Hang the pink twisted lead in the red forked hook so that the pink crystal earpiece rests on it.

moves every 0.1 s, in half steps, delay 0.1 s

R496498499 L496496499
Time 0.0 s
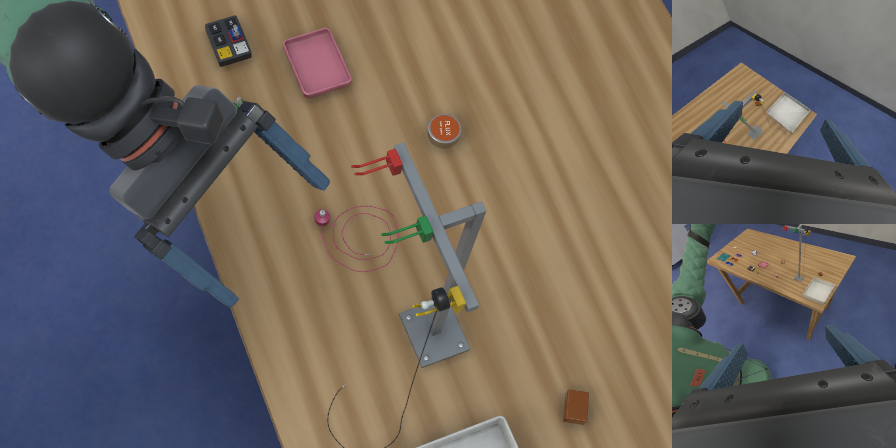C566 R393695198541563566588491454110e329760098 L494711338568564463440519423110e393747441

L496502504500502500500
L499512513500504500494
L502530530499508501500
L502548547500512503495
R496496501 L503566562500516503500
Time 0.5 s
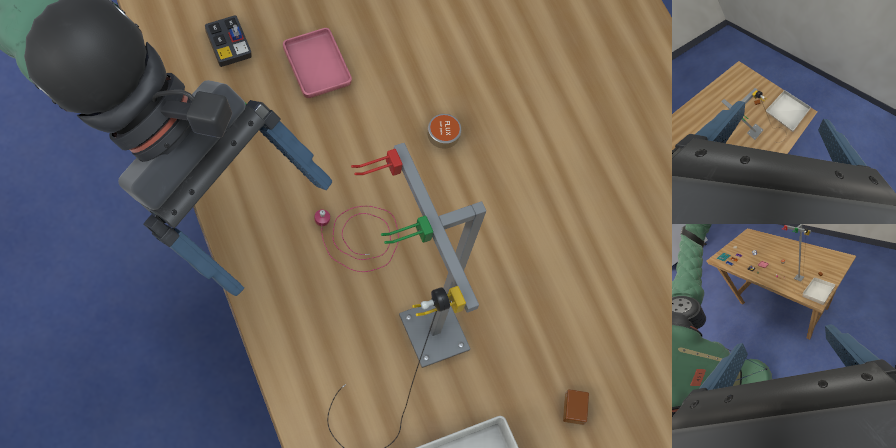C566 R393695198541563566588491454110e329760098 L494714341566564461437519424104e387744444

L506576571499520504495
L509580573499520504500e438496520
L511582572499520504495e455506515
R497500497 L509584573499520504500e462514513
L508584575499520504495
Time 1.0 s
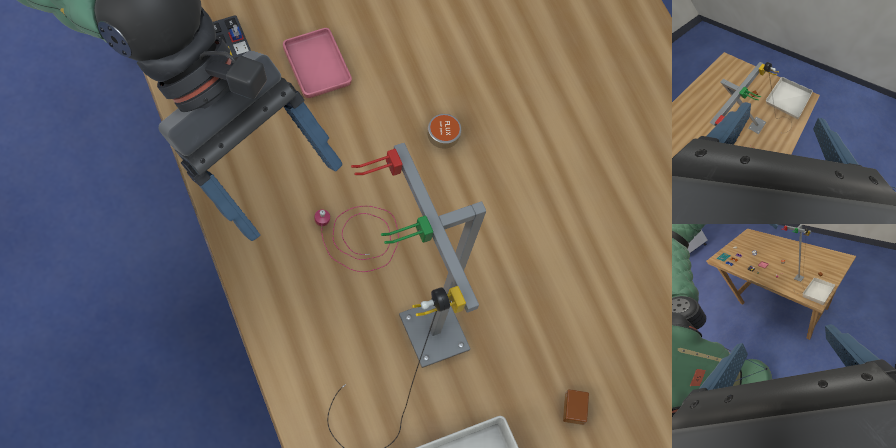C566 R393695199541563566588491454110e329760099 L497736360555566449424515437089e366740451

L506580573500520503500
R496496499 L506580573501520504495
L508582575500522506500
L509582573500522506494
L509582573499520504500e514526500
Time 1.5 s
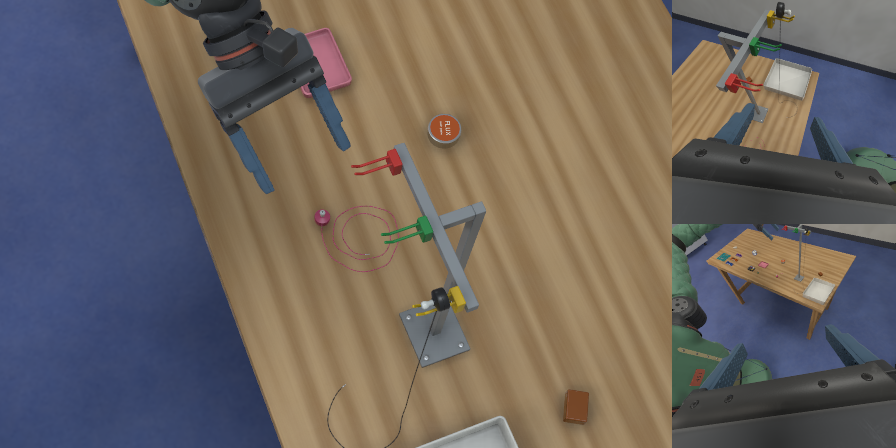C566 R393695198541563566588491454110e329760098 L500756378544567440414512450079e359743454

L506582573499520504495e518526498
L505584575500520506500e523524497
L506582573501520504493e531518494
L508582572501524504500e540516491
L505586572500526506491e554520488
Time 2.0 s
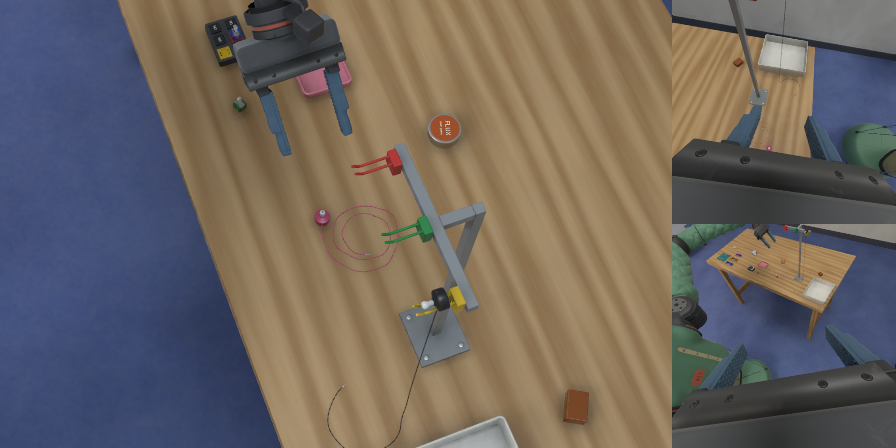C566 R393695198541563566588491454110e329760098 L502778397530568433406508467061e361749454

L503588568499530507500
L502590564499534507496
L502590555500530506500
L503598551501520504496
L502602544501512504500
